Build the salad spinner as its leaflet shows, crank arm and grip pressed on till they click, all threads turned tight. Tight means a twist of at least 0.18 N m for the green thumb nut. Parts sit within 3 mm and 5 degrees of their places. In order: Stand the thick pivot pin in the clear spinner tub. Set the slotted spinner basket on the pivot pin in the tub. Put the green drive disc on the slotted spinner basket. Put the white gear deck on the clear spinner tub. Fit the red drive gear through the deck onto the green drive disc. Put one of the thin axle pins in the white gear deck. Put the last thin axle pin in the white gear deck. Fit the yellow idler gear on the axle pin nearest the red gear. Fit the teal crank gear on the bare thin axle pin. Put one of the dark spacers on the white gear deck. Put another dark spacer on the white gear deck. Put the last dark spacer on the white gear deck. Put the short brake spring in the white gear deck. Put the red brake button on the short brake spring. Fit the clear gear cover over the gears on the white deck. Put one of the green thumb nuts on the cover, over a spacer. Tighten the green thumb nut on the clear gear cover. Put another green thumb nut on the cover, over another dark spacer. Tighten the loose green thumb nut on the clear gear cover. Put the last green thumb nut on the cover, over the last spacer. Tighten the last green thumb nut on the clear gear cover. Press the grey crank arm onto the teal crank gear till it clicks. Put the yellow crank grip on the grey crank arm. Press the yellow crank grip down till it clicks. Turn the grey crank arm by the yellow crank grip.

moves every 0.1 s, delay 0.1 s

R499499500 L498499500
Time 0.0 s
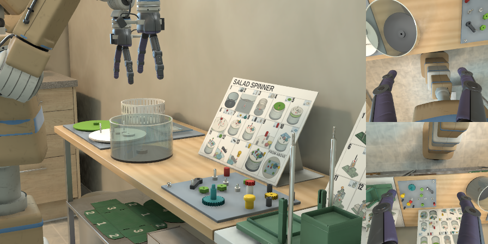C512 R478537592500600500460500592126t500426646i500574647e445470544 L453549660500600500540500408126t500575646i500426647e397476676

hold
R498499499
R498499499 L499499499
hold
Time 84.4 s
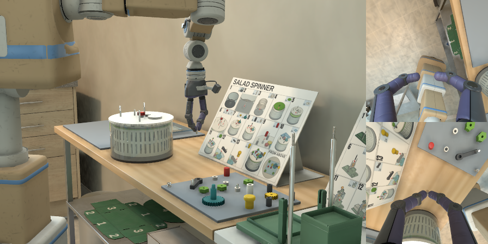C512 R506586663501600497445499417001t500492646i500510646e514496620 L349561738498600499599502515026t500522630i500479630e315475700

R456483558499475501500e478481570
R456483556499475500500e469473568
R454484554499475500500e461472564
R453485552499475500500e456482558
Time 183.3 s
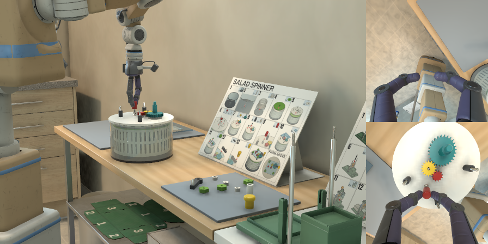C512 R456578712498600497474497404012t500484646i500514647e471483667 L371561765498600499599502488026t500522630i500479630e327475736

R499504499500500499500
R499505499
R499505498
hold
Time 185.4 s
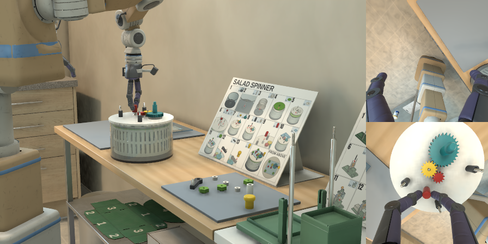C512 R456581712499600497474497404019t500481646i500516647e470485668 L370561765498600499599502488126t500592633i500411637e327475736

Rt500497500
Ri500502500
R498493498
R498484498
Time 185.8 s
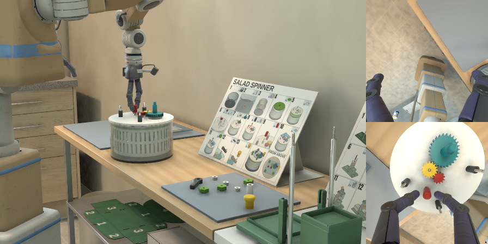C512 R456581712499600497474497404030t500477646i500523647e470485668 L370561765498600499599502488126t500595632i500405633e327475736

R499472499
R499461499
R499459499
R499465498
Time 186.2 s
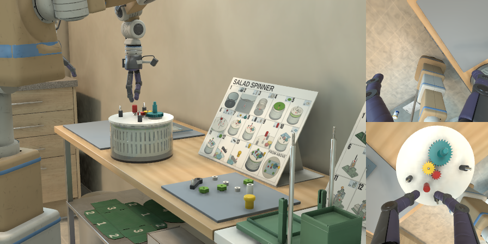C512 R456569713499600498474498404030t500477646i500523647e471476666 L370561765498600499599502488126t500595632i500405633e327475736

R499478498e494484500
R499489499e494491502
hold
hold
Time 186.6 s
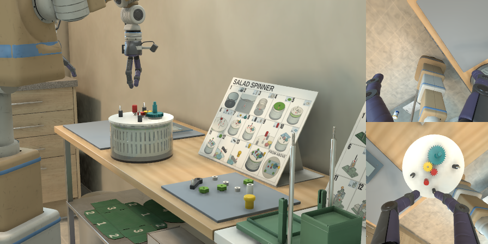C512 R456561712499600497474497404030t500477646i500523647e470472665 L370561765498600499599502488126t500595632i500405633e327475736

hold
B500500498
B500500492
R499499498 B500501484
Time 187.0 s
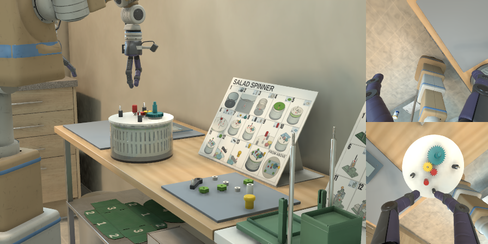C512 R457561712499600497473497404030t500477646i500523647e470472664 L372561765498600499599502487126t500595632i500405633e328475737

B500502475
B500502467
B500502458
B500502451
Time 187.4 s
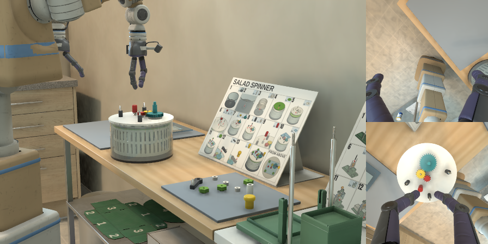C512 R462561703499600497464497407030t500477646i500523647e472472654 L382561763498600499598502478126t500595632i500405633e337475739

B500503443
B500503438
B499503432
B499503426
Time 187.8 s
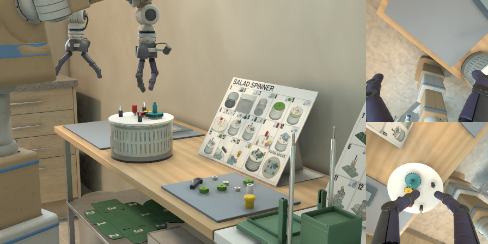C512 R471561684498600498448497415030t500477646i500523647e472472634 L404561757498600500592502461126t500595632i500405633e354475742

B500504422
B500504419
B500504415
B500504416
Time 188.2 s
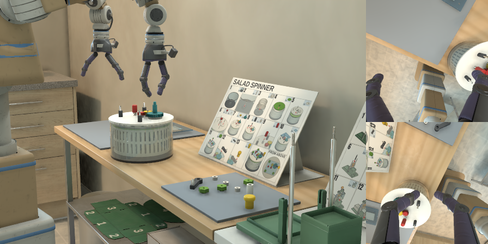C512 R478561656498600498429497429030t500477646i500523647e466472608 L429561744498600500580502440126t500595632i500405633e378475741

B500505415
B500505414
B500504417
B500504418
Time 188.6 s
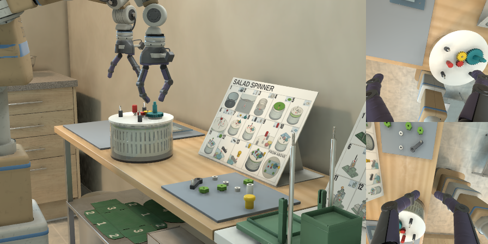C512 R478561631497600499416497446030t500477646i500523647e458472589 L449561727498600501566502425126t500595632i500405633e396475736

B499504421
B499504426
B500503429
B500503436
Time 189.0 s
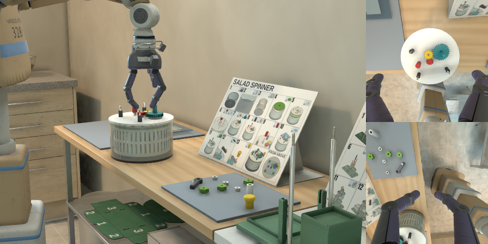C512 R470561602497600500405497469030t500477646i500523647e438472564 L467561702498600501544502410126t500595632i500405633e420475723

B500503444
B500503450
B500502456
B500501465
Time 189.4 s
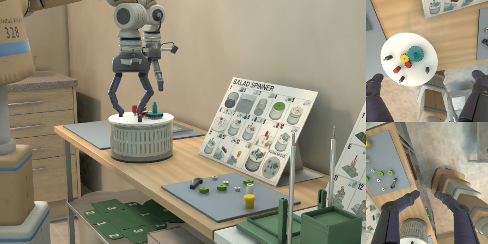C512 R463561586497600500401497484030t500477646i500523647e426472553 L475561685498600502530502405126t500595632i500405633e431475713

B500501473
B500501481
B500501491
hold
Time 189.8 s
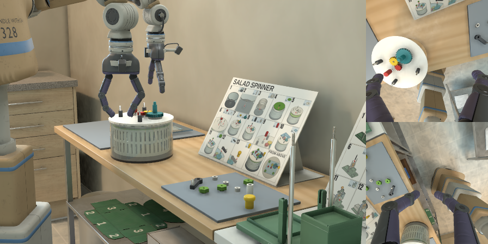C512 R459561580497600500401497490030t500477646i500523647e420472550 L477561678499600502525502403126t500595632i500405633e435475708

hold
hold
hold
L498499503
L501502518501499498500
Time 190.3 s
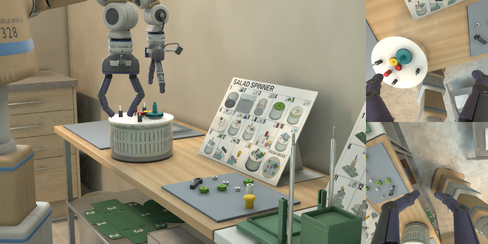C512 R460561580497600500401497489030t500477646i500523647e420472550 L477561679499600501525502403126t500595632i500405633e435475709

L504505536502498496500
L507508554503497494500
L509509565503496493500
L510511570503495492500
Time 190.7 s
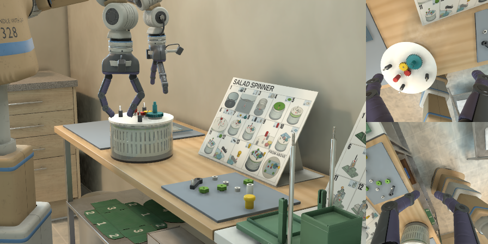C512 R460561580497600500401497489030t500477646i500523647e420472550 L480564695505600505528503404126t500595632i500405633e435476725

L510511572503495492500
L509513569504496492500
L507515567504496492500
L504522565504496492500e486519536
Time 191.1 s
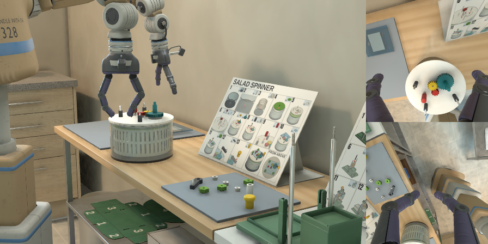C512 R460561580497600500401497489030t500477646i500523647e420472550 L485570725515598510535504406126t500595632i500405633e429479743

L501527563503496491500e484526536
L498533561503496491500e482530534
L497536559503496491500e483531528
L497537559503496491500e482533523
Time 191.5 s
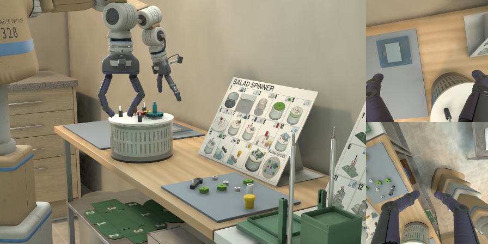C512 R460561581497600500401497489030t500477646i500523647e420472550 L486583752526595515541503409126t500595632i500405633e422490758

L497537558503496491500
L497536558503496491500
L496537556503497491500
L497529545502498492500
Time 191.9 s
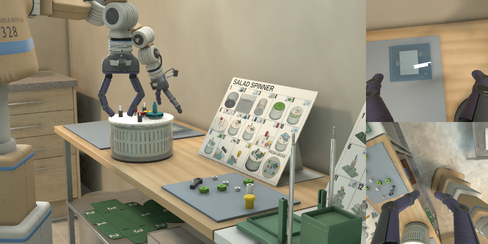C512 R460561581497600500401497489030t500477646i500523647e420472550 L486599778535591521547502412126t500595632i500405633e415503764

L498520532501498494500
L499509516
L499501503
L499498498
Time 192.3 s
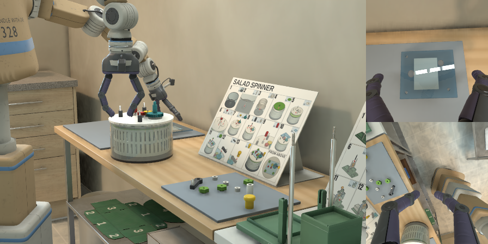C512 R460561581497600500401497489030t500477646i500523647e420472550 L486607790540589523549500413126t500595632i500405633e414508764

hold
L499498498500500499500
hold
L498504498
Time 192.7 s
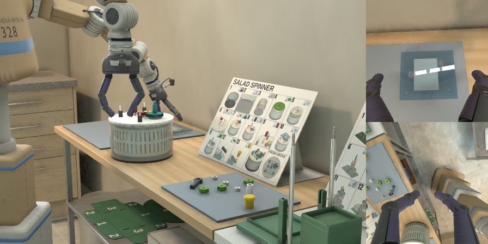C512 R460561581497600500401497489030t500477646i500523647e420472550 L486607790541588523549500413126t500595632i500405633e414509764

L498514497
L498521497
L498522498
L498518499
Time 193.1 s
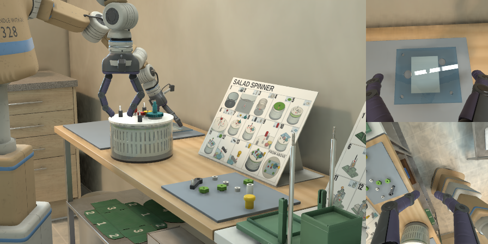C512 R460561580497600500401497489030t500477646i500523647e420472550 L486615789541588523549500413126t500595632i500405633e416516759

L498513499
L498506498
L498501498
hold
